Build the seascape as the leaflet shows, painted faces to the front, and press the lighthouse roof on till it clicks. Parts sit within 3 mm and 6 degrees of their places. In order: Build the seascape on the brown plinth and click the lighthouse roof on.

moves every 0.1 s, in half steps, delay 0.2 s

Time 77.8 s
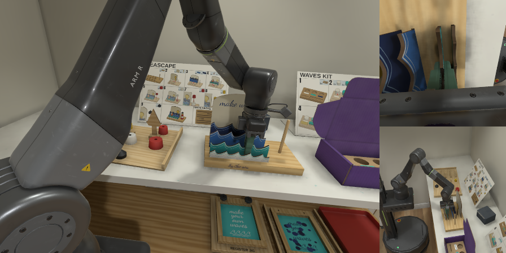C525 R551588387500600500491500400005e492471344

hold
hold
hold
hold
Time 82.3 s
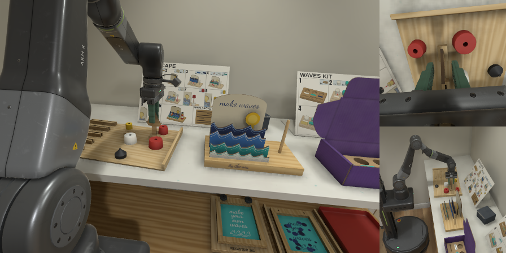C525 R469577420500600500483500401032e450463348

R499498498500500500468
hold
hold
hold
hold
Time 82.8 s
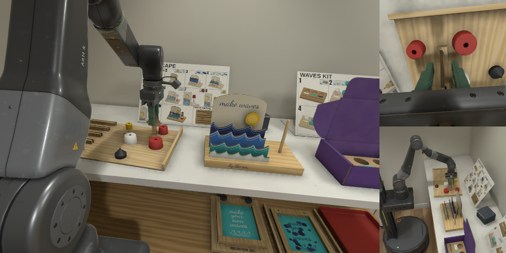C525 R469578420500600500483500401026e450463349

hold
hold
hold
R501470497
R502438496500502500500
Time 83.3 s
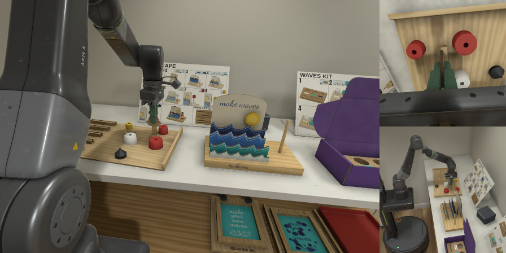C525 R469578420500600500483500401005e450463349

R510412493502510499500
R522402490500522500500
R539420483500540500500
R553450479500554500500
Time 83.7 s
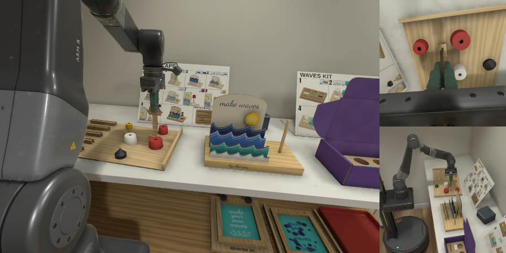C525 R470564419500600501478501403005e450459342

R557472477498562501500
R555482478498566501500
R552488480500568500500
R549490480499568498500
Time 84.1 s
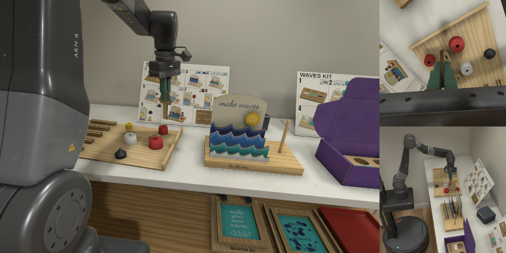C525 R481553415499600500440500420005e453456335

R544490480499566498500
R543490481500566500500
R543488481502568499500
R541488482502568499500
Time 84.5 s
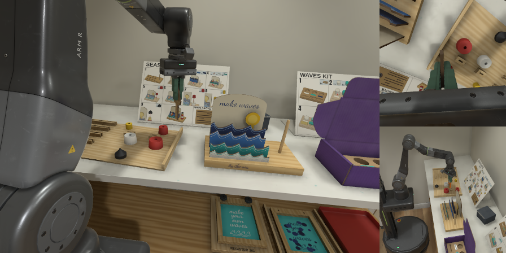C525 R492551411500600500408500460005e457456333

R541490482500566500500
R541490482500566500500
R539490483500566500500
R538490482500568500500
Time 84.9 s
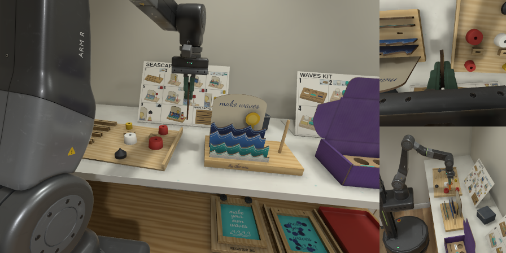C525 R501549407500600500401500510005e460456331

R541490482499568498500
R543488481499566498500
R543490481500566500500
R543490481500568500500
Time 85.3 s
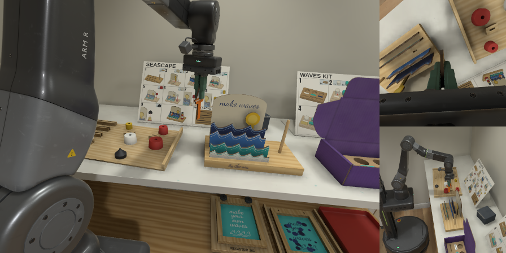C525 R510547403500600500419500558005e462456331

R547488481500568500500
R549488480500566500500
R552490477500566500500
R557498477502564499500
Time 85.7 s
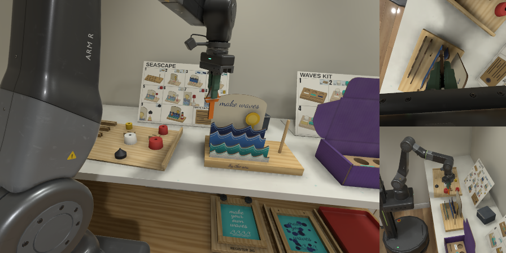C525 R521545399500600500458500591005e466456330

R553522479502554499500
R543548481499540498500
R524582489499524498500
R507600496
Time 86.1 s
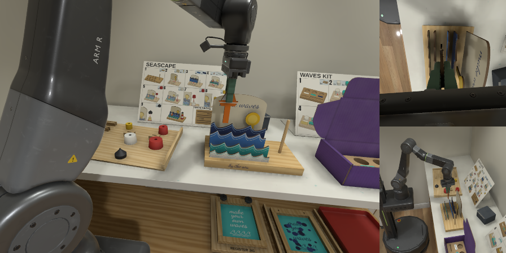C525 R532548395500600500501500600005e471457331

R499588498500502500500
R498562497
R498530497502500499500
R498508497
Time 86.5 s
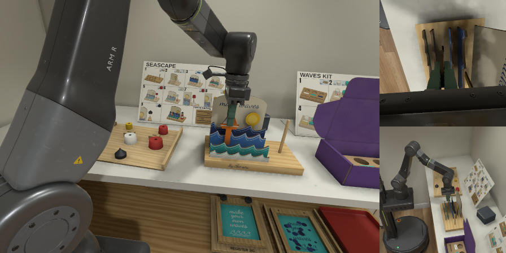C525 R535567394500600500508500600005e477461337

R497498499
hold
hold
hold
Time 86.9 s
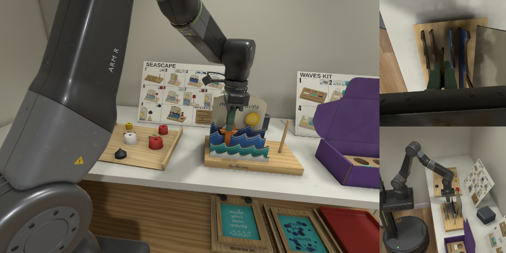C525 R534570394500600500508500600005e478462339

hold
R496496498
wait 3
R499506498
R497512499
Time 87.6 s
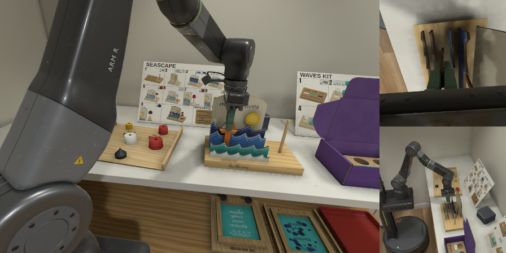C525 R534569394500600500508500600005e477462338

R497512499
R498508497
R498508497
R498508497
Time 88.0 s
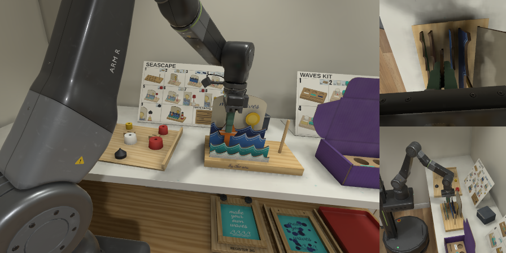C525 R534572394500600500508500600005e478463340

hold
hold
hold
R499504498
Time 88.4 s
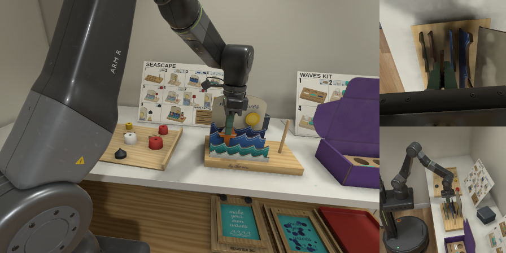C525 R534573394500600500508500600005e478463340

R499512498
R497514499
R497510499
R499506498
R499504498500500500512
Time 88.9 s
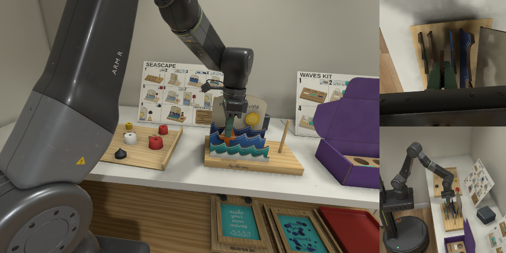C525 R534576394500600500508500600005e479464341

hold
hold
hold
hold
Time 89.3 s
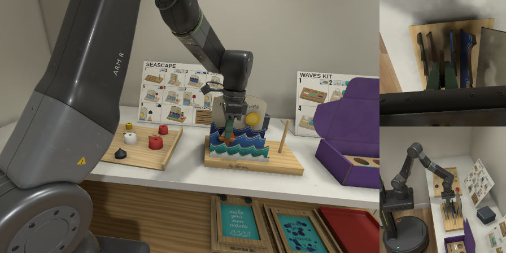C525 R534577394500600500508500600016e480464342

hold
hold
R498470497
R498438497
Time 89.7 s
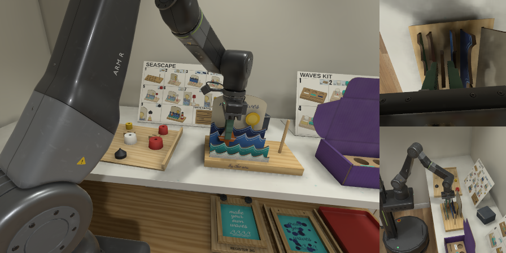C525 R534577394500600500508500600017e480464342

R498408497
R494394499500502500500
R482402502499504503500
R465428502501506504540
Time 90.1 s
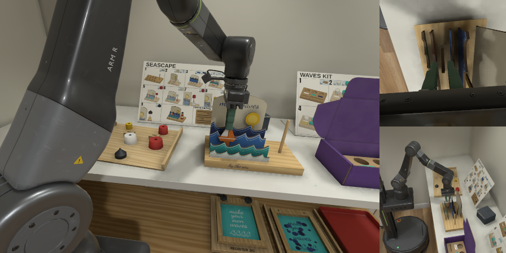C525 R534565394500600500508500600017e476461337

R438472508501514509540
R411510514503522515540
R393534516504530521540
R384540517507536524540
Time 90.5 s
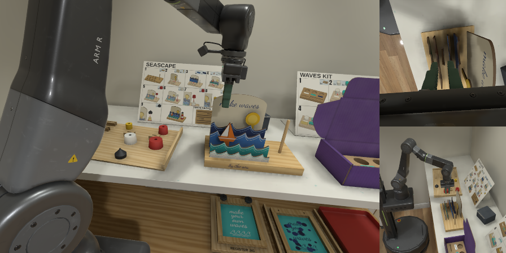C525 R524551395495600501517500599017e469457331

R380542517509538525534
R379544520510540527500
R380544522511540524500
R386546520513536520500
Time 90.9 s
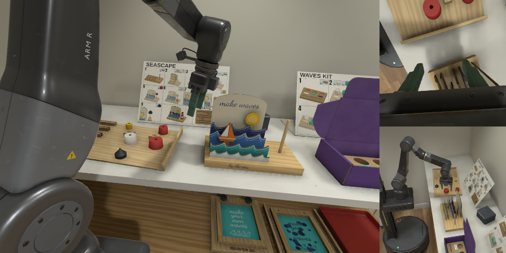C525 R499560400479597510543500591076e463455329

R400558516511528517500
R422570513508520512500
R455568508506510506500
R481556503505504504500
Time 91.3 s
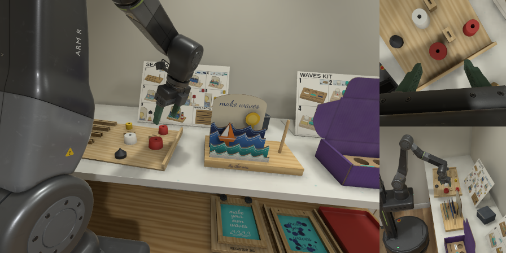C525 R476572405470593524563500578076e459455331

R494532499
hold
hold
hold
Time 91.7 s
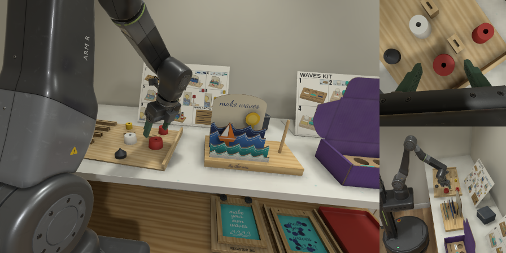C525 R472581406469591527566500575076e460457336

R499522498
R500544500
R500548500
R501538497
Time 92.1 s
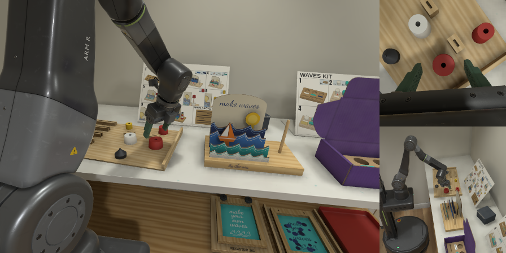C525 R472583406469591527566500576076e460458337

R501522497
hold
hold
R499498498500500500460
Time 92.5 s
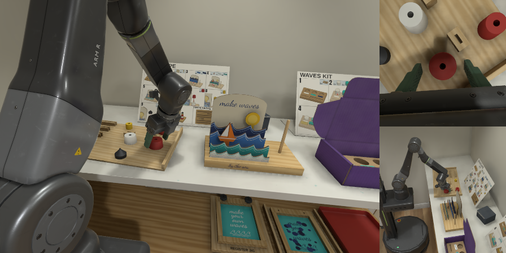C525 R472592406469591527566500575076e463461344

R499498498500500500460
R499498498500500500460
hold
R499500498500500500460
R499500498500500500490
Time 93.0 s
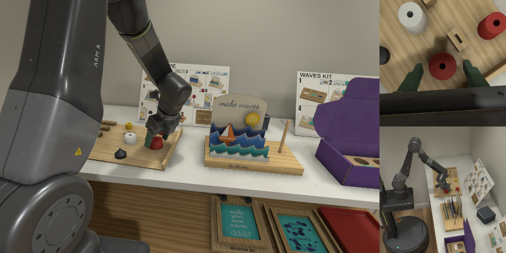C525 R472592406469591527566500575062e463461344

R499498498500500500490
R499498498500500500490
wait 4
R499470498
R501436497
R511404495499500498500
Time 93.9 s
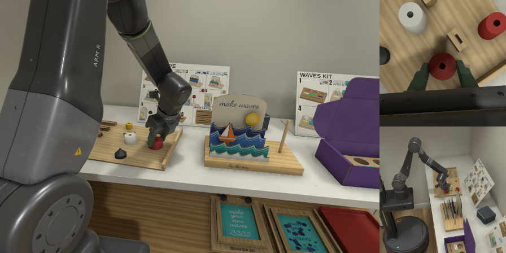C525 R472591406469591526566501575049e462460342

R526388495498500497500
R556394494496500493500
R587414490492500491500
R613440490491500489500
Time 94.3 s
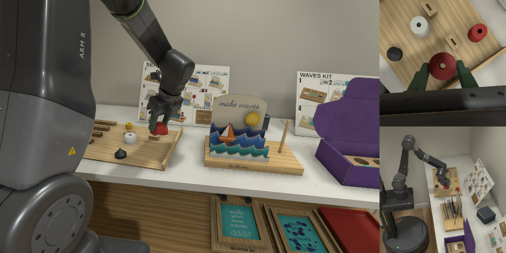C525 R475573405470592526566500575049e459455330

R627462488489500488500
R630472486488498486500
R630472486488498486500
R630472486492498491500
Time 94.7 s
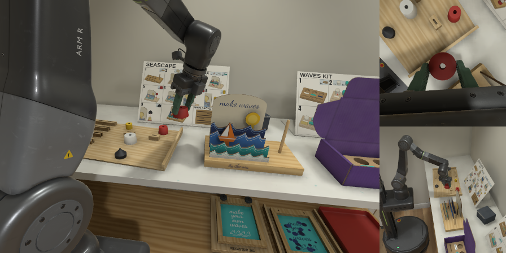C525 R501558402478596519565500576049e466455328

R631472488497500495500
R629472489
R625472489504498502500
R623472490507498507500
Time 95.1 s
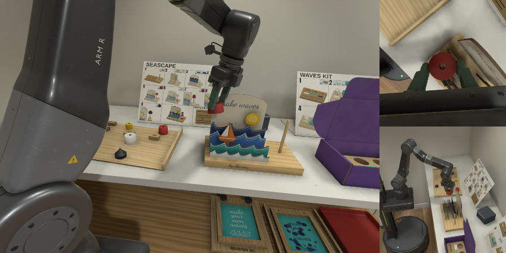C525 R530551399483598514565500576049e478460333

R623470490509500511500
R622468491511500512500
R619472491512498514500
R610490492511498512500
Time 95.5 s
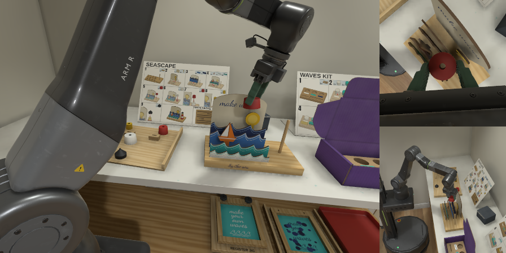C525 R557545397477595519564500577049e497470337

R595512492508500509500
R562532495
R527542497503500501500
R506528498503500501500
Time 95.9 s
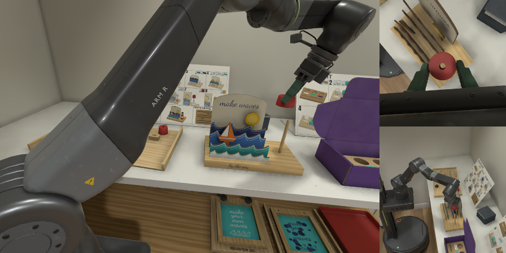C525 R579544395469592525564501577049e512482340

hold
hold
hold
hold
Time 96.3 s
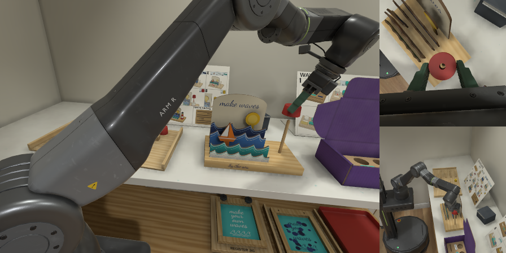C525 R583550395468591526564500577049e516486341

R497508499
R497518499
R497520499
R497516499
R498514497
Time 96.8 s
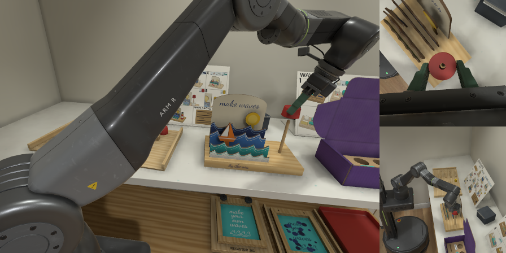C525 R583552395468591526564500577049e517487341

R498516497
R499520498
R497528499
R497538499
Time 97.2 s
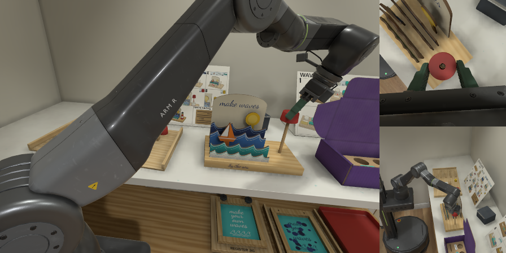C525 R583556395468591526564500577049e517487341

R499546498
R498554497
R498558497
R497560499
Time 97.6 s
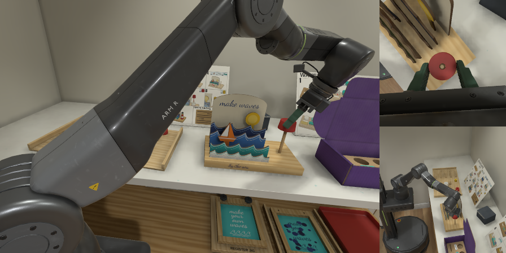C525 R583566395468591526564500577049e519490343

R497558499
R498552497
R499546498
R499532498
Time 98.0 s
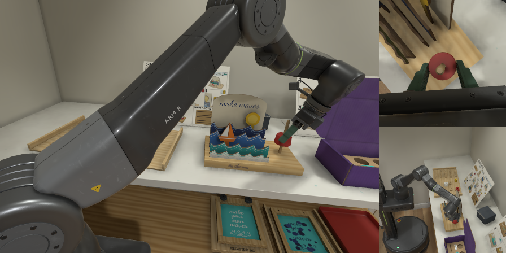C525 R583578395468591526564500577049e521493344

R497518499500500500512
R496508498
hold
hold
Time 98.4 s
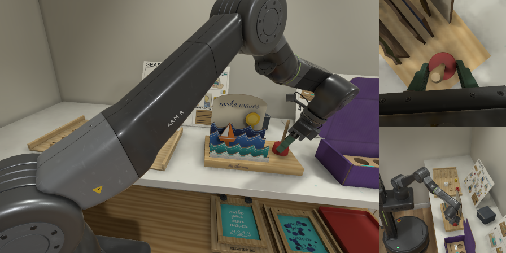C525 R583586395468591526564500577049e522496345

hold
R499498498
hold
hold
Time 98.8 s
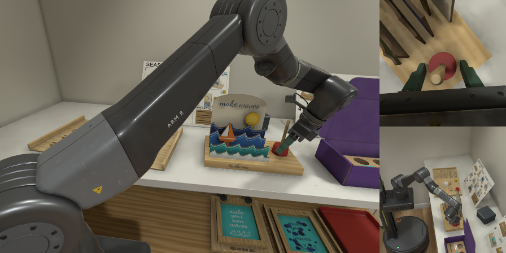C525 R583586395468591526564500577061e522496345

hold
R508470490
R516436485
R515404483501500497500
R508384487
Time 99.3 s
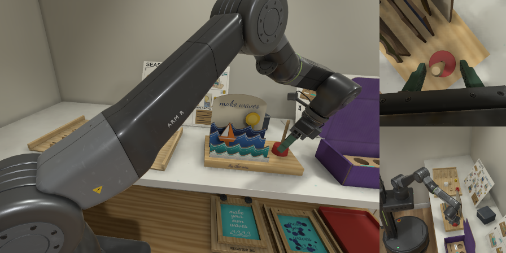C525 R584582394468591526564500577061e522495344

R501370490499502498500
R495368489497502499508
R485368488
R477370487499502498500
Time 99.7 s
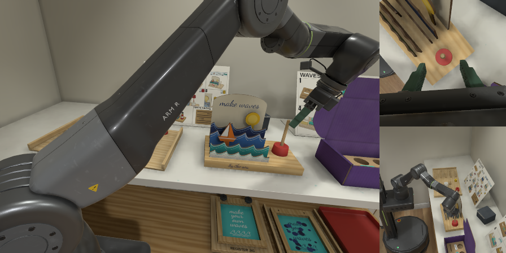C525 R586553391470592525564500577061e518487340

R457382485498502497500
R436402483498502497500
R411448482498502497500
R392492482495504496500
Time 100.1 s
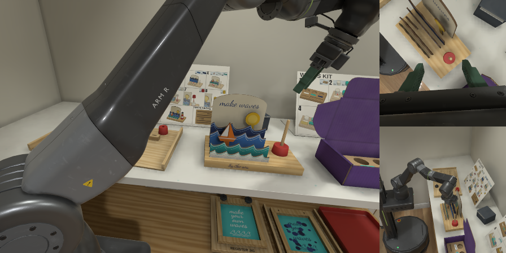C525 R579530389472593525565500576069e512480337

R382524485493506493500
R378538490493506493500
R376542494493506493500
R376544498492506491500
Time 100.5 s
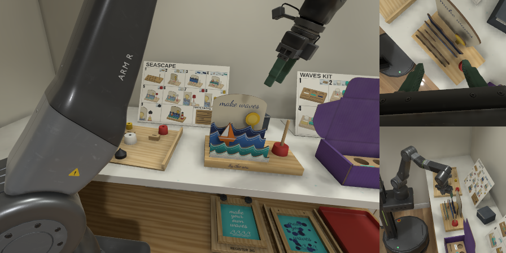C525 R555530386477595522568500573069e491464329

R375542504492506491500
R376542508492506491500
R378542511490508492500
R377544514491508494500
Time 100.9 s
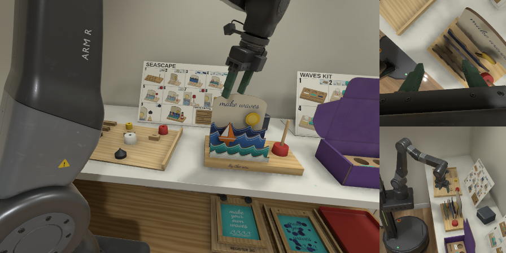C525 R529540387484597517571500570069e472455321

R378544519493506493500
R377542521493506493500
R378542526491506494500
R381542531491506494500
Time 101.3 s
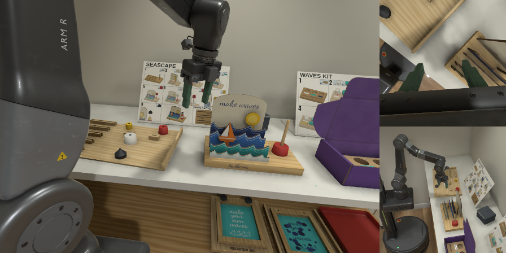C525 R502550391491599511575500566069e460452317

R383542537493506493500
R382542540494506494500
R384544543495506496500
R389548547495506496500
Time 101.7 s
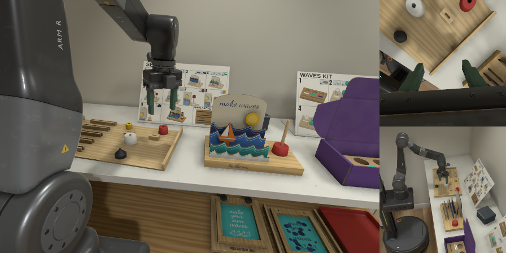C525 R476559399497600505578500562069e453452321

R398560546496504498500
R413570539497502499500
R442568524497502499500
R472556512
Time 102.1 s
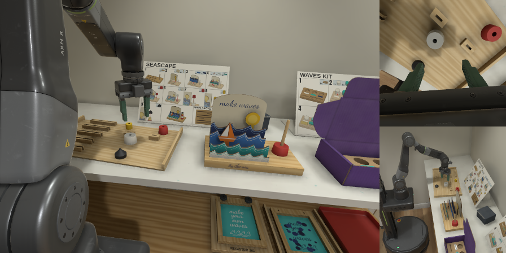C525 R451574410500600501580499559069e443457337

R493532504
R500508500
hold
hold
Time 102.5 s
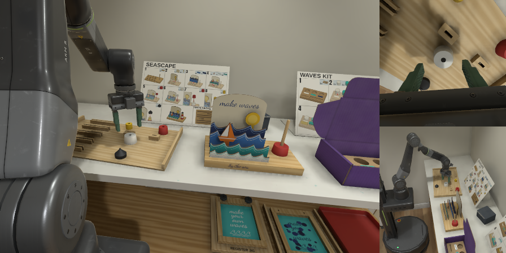C525 R447582412501600500581500559069e441460344

hold
hold
R502500499
R503500498
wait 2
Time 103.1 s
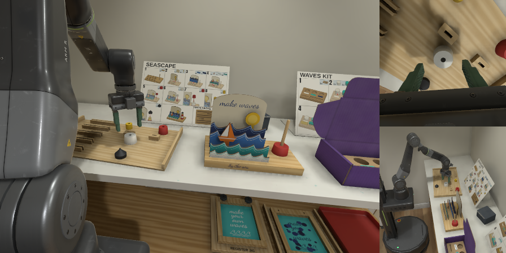C525 R447582412500600500581500559069e441460344

hold
R500520500
R502542499
R501548497
R501540497
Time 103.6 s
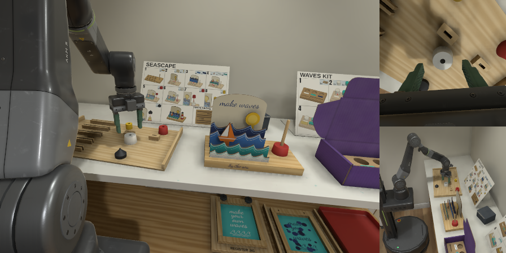C525 R447585412500600500581500559069e441461345

R499522498
hold
hold
R502498499500500500460
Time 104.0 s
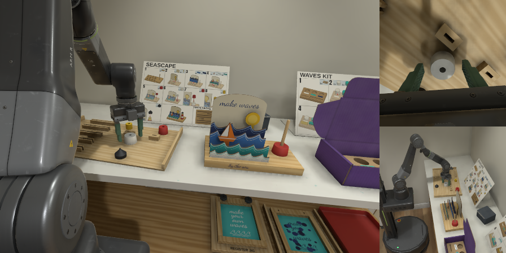C525 R447592412500600500581500559069e440464351

R502498499500500500460
R501498497500500500460
hold
R501498497500500500460
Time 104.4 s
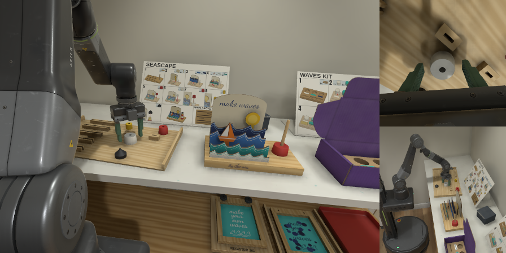C525 R447592412500600500581500559050e440464350

R502498499501500502490
R500498500501500502490
R499498498500500500490
hold
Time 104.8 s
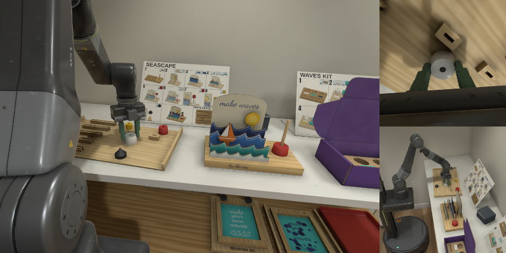C525 R447592412500600500581500559043e440464350

R501500497
hold
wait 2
R501470497
R503438498
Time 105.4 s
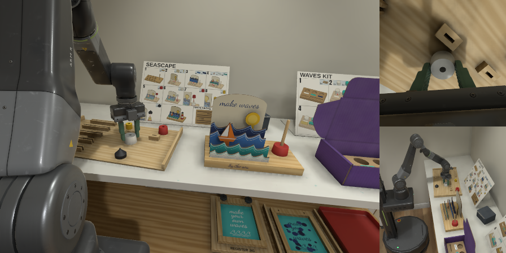C525 R447592412500600500581500559043e440464350

R509406496
R522390497
R550394493500502500500
R582412489500504500500
